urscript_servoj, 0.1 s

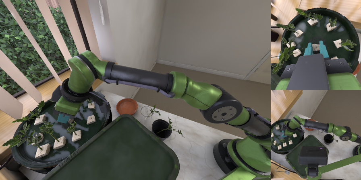R joints -59 56 11 25 -25 75 -30, 315 626 970, 19 56 -81, 95 -32 0, 26. Camera 58 471 1253, 69 -26 -67, -35 -94 0
servoj([-1.0302, 0.9712, 0.1844, 0.4438, -0.4295, 1.3008, -0.5170])
rq_move(184)

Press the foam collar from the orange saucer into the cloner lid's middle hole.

servoj([-1.0263, 0.9609, 0.1883, 0.4742, -0.4230, 1.2752, -0.5068])
rq_move(198)
